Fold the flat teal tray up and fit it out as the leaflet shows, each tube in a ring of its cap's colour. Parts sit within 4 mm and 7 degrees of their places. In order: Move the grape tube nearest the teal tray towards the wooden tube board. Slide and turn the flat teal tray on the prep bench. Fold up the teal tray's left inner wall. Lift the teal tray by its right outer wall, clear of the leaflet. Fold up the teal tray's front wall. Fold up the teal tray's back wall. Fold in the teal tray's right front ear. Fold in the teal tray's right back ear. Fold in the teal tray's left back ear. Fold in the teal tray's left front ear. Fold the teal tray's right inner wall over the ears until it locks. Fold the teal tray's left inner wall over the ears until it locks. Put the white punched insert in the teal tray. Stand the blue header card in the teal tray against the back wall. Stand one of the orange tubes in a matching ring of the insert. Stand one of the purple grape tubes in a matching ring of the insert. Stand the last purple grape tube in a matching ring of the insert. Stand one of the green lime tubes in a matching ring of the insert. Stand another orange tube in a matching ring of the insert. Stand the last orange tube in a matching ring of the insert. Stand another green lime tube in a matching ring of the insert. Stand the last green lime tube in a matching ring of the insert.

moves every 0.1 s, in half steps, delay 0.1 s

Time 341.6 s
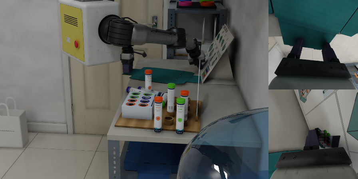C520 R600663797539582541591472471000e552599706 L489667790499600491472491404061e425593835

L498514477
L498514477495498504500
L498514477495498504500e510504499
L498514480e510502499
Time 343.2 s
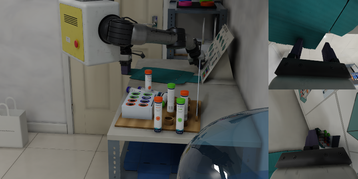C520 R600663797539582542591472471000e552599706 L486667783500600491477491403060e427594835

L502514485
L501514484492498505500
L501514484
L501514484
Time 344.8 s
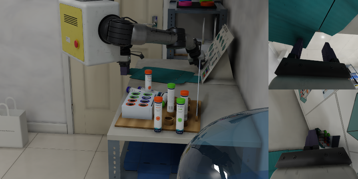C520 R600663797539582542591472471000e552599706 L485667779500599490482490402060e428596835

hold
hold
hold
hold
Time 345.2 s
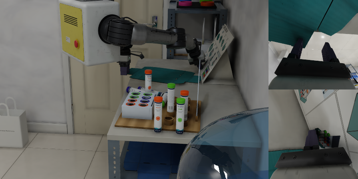C520 R600663797539582542591472471000e552599706 L485667779500599489482490402059e428596835

hold
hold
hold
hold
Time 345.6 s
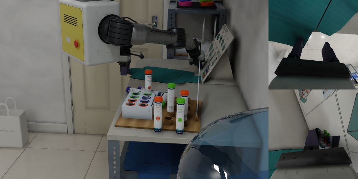C520 R600663797539582542591472471000e552599706 L485667779500599490482490402060e428596835

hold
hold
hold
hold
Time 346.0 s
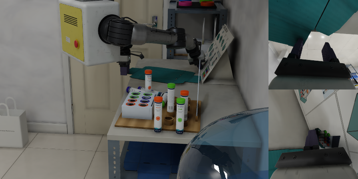C520 R600663797539582542591472471000e552599706 L485667779500599490482490402060e428596835

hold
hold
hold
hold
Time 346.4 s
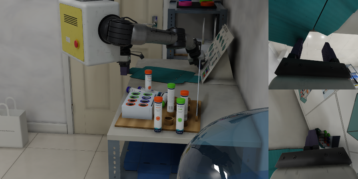C520 R600663797539582542591472471000e552599706 L485667779500599490482490402060e428596835

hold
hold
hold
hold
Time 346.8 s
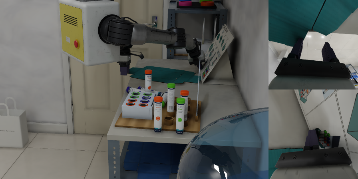C520 R600663797539582542591472471000e552599706 L485667779500599490482490402060e428596835

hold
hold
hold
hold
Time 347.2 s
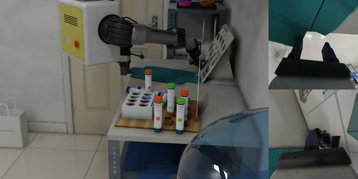C520 R600663797539582542591472471000e552599706 L485667779500599490482490402060e428596835

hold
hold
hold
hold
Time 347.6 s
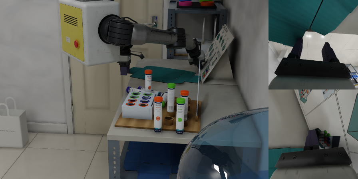C520 R600663797539582542591472471000e552599706 L485667779499599490482490402060e428596835

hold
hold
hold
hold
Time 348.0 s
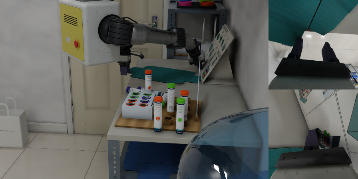C520 R600663797539582542591472471000e552599706 L485667779500599490482490402060e428596835

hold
R529500492 L501514494
R531498491 L499514497
R533498492 L497514498
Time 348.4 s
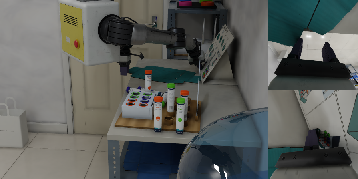C520 R600663797538582542592472471000e551599707 L485667779500599490481490402059e427596835

L498514499
L504500500
L503498502
R529504487 L502498501500500500500
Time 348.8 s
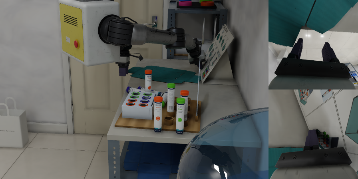C520 R601662798539582542591472471000e551599707 L483669779498599488482488402060e426596835

L500500500
L500500500
L500500500
L502500501
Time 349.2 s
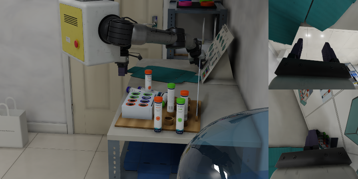C520 R601662798539582543591472471000e551599707 L482669780498599488482488402060e424596835

L502500501
L500500500
L500500500
L502500501
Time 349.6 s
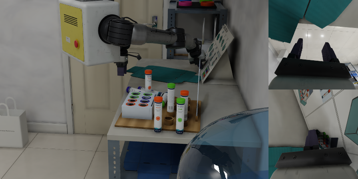C520 R601662798539582543591472471000e551599707 L480669780498599488482488402060e423595835

L503500499
L504500498
hold
hold
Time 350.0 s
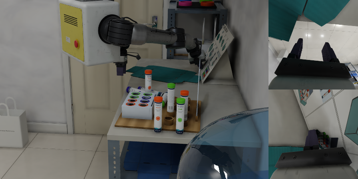C520 R601662798539582543591472471000e551599707 L480669781498599488482488402060e422595835

hold
hold
L507502497
L506502494
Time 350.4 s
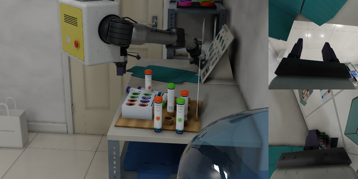C520 R601662798539582543591472471000e551599707 L480669781498599488482488402060e422595835

hold
hold
hold
hold
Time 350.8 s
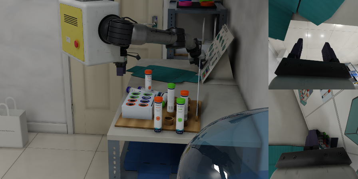C520 R601662798539582543591472471000e551599707 L479669780498599488482488402060e422595835

hold
hold
hold
hold
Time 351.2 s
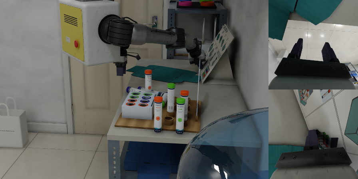C520 R601662798539582543591472471000e551599707 L479669780498599488482488402060e422595835

hold
hold
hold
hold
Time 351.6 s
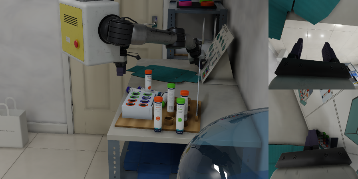C520 R601662798539582543591472471000e551599707 L479669780498599488482488402060e422595835

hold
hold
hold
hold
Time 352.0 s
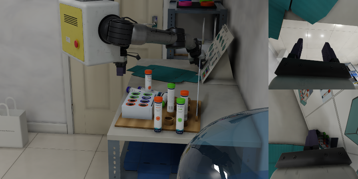C520 R601662798539582543591472471000e551599707 L479669780498599488482488402060e422595835

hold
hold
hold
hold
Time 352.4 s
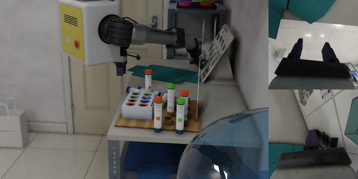C520 R601662798539582543591472471000e551599707 L479669780498599488482488402060e422595835

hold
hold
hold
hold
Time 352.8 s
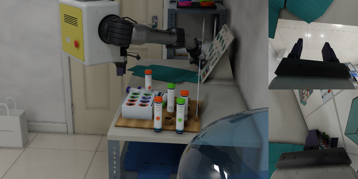C520 R601662798539582543591472471000e551599707 L479669780498599488482488402060e422595835

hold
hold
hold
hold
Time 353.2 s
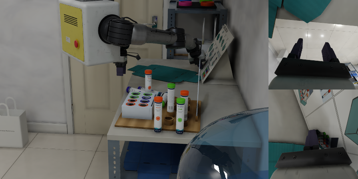C520 R601662798539582543592472471000e551599707 L479669780498599488482488402060e422595835

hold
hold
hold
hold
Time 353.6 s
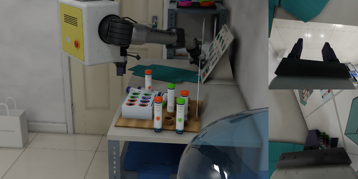C520 R601662798539582543592472471000e551599707 L479669780498599488482488402060e422595835

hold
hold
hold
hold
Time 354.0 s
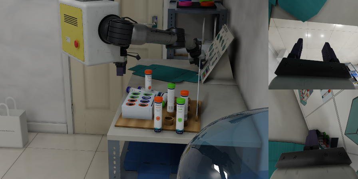C520 R601662798539582543592472471000e551599707 L479669780498599488482488402060e422595835

R513496482 L506484501
R495486478 L507468507
R479476477 L508458510
R464472478 L505458510
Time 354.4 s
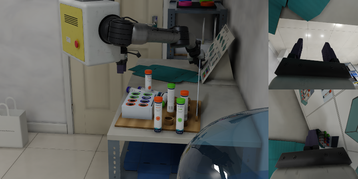C520 R599659794541581542591470470000e557594701 L481663782498599488482488402060e420593835

R452474471e540448459 L500456514
R455474455e542444448 L499456513
R461472434e546446437 L501460510
R462472417e546448425 L503468507
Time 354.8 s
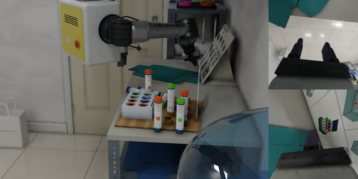C520 R589653785541581542591469471000e566583691 L481654784498599488482488402060e416588835

R459470414e540454424 L502482504e497490501
R458470415e535460425 Le502494501
R462474417e528464428
R466474425
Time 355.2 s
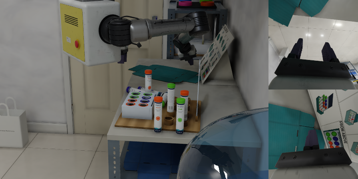C520 R581647767541581542591469471000e574574675 L481651785498599488482488402060e416586836

R473480441
R482486461
R491494480
hold
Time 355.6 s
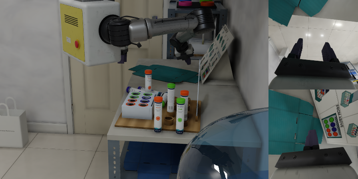C520 R577644758541581542591470471000e576571667 L481651785498599488482488402060e416586836

hold
R500500500
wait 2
L497500501
L493500503
L493500503
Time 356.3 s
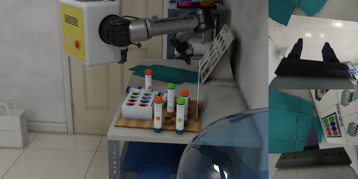C520 R576644757541581542591470471000e576571667 L481651785498599488482488402060e415586835

hold
hold
hold
hold
hold
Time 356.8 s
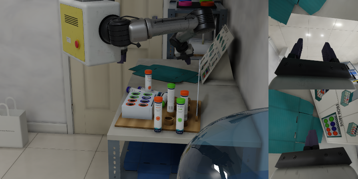C520 R576644757541581542591470471000e576571667 L480651785498599488482488402060e415586835

R502500501503500502500
R508496503510500504500e501494494
R513494501516500505500e503490483
R518490502521498508500e505492477
R519488500524496510500e507492466
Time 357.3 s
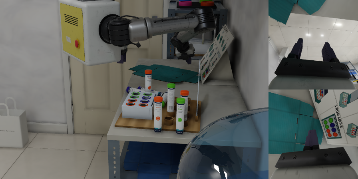C520 R578643758538579549592475469000e577570663 L480652785498599488482488402060e415586835

R520480498529496513500e506486464 L500500500
R518478494532494517500e507488455
R515478488532490520500e507490448
R508476479533486523500e505488442
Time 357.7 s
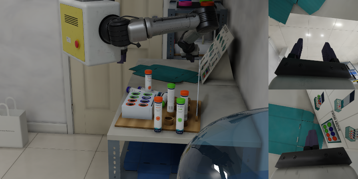C520 R582639757528569566595492469000e578567654 L480651785498599488482488402060e415586835

R502476471530484528500e504488441
R495478462526482530500e502488440
R489480453520480532500
R483482445515476533500
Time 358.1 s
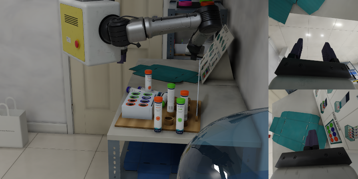C520 R582634750505557582597518481000e579565641 L480651785498599488482488402060e415586835

R479484440512476533500e495492443
R475488435508476533500e494496445
R471492433502476532500e494500449
R472492435499478528500e493496458
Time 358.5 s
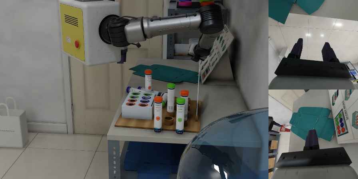C520 R577631736478549585591542500000e577563628 L480652785498599488482488402060e415586835

R474496439497480524500e493496463
R479498447495482520500e494500468
R484498457494486517500
R487498471495490511500
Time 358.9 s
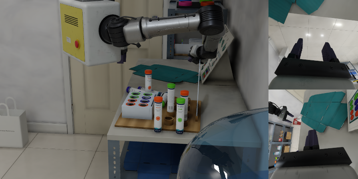C520 R572630724458545579582557511000e576563621 L480651785498599488482488402060e415586835

R493500484499494506500
R497500493
hold
hold
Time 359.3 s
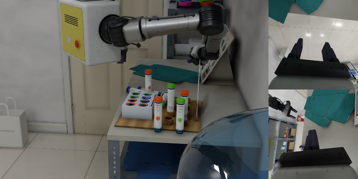C520 R571630721453544577579561513000e576563620 L480652785498599488482488402060e415586835

hold
hold
hold
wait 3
R521504501499504497510e499514494 Le497508501
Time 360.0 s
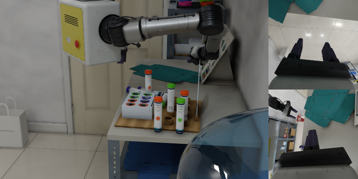C520 R571630721453544577579560513000e576563620 L480652785498599488482488402060e415586835

R542506500499510494524e499524490
R557508500500512493500e500528488
R563508501500512493535e502530489
R564512502500514493500e503534492
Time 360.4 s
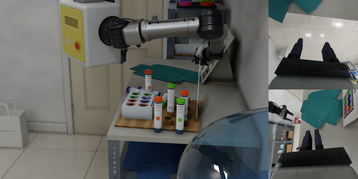C520 R582631721462547580582557506021e576568618 L480651785498599488482488402060e415587835

R564510502498514492531e502524497
R566510501498514492500e502514504
R566510501501514491527e504510509
R566510501501514491500
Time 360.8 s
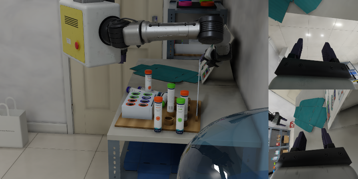C520 R596634721473549583586552497057e576572618 L480652785498599488482488402060e415587835

R563510501498514492518
R556510501500512493500
R544506501500508493500
R523502500499506497500
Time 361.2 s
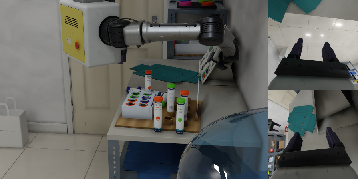C520 R608635721482551584588547490075e577574621 L480652785498599488482488402060e415587835

hold
R500502500500500500500
hold
R500500500
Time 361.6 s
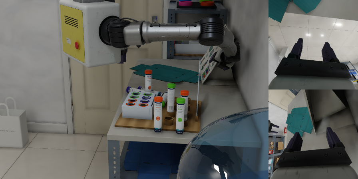C520 R609635721483551584588547489075e577574622 L480652785498599488482488402060e415587835

hold
hold
hold
hold
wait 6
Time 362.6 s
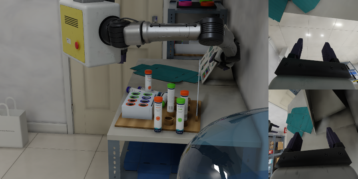C520 R609635721483551584588547489075e577574621 L480652785498599488482488402060e415587835

hold
hold
hold
hold
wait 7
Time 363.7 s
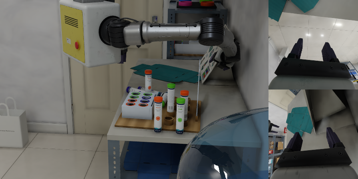C520 R609635721483551584588547489075e577574621 L480652785498599488482488402060e415587835

hold
hold
hold
hold
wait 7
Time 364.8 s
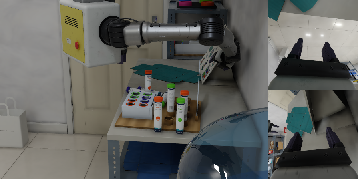C520 R609635721483551584588547489075e577574621 L480652785498599488482488402060e415587835

hold
hold
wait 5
R499512516500500500493
R496522533
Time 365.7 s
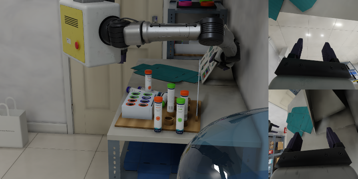C520 R609636721483551584588547489075e577575623 L480652785498599488482488402060e415587835

R494528543500500500491
R496528545
R496526540500500500491
R494522536
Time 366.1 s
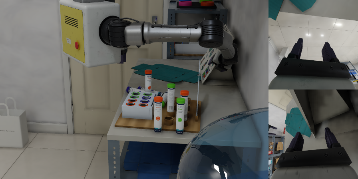C520 R608642731483551584588547489062e579579631 L480652785498599488482488402060e415587835

R495518535500500500491
R495516530
R497508517500502500491
hold
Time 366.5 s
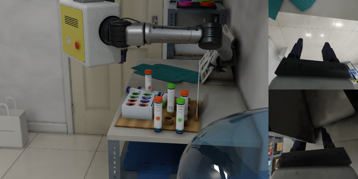C520 R607645738483551584588547489044e580582637 L480651785498599488482488402060e415587835

R501500498500500500495
R500500500500500500491
R499500502500500500491
R500500500500500500492
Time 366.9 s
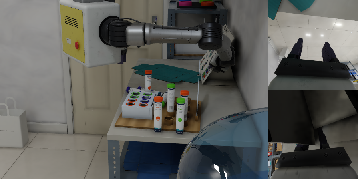C520 R607645738484551584588547489026e580582636 L480652785498599488482488402060e415587835

R501500498500500500492
R500500500500500500492
R500500500500500500492
R500500500500500500494
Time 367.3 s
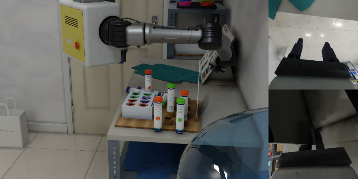C520 R607645738483551584588547489011e580582636 L480652785498599488482488402060e415587835

R503502499501500498496
R506502499501500498497
R508502498499502497497
hold
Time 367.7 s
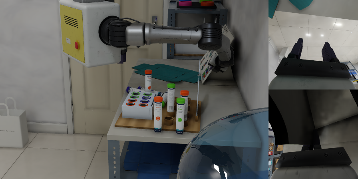C520 R606645738482550585587548490004e580582636 L480652785498599488482488402060e415587835

hold
hold
hold
hold
